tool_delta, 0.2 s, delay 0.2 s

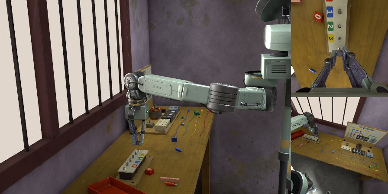R -49 460 1294, 0 100 0, -96 0 26, 16. Base. Camera 556, -1 21 98, 100 4 0

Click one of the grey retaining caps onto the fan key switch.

R500500510500500500484 B500500500
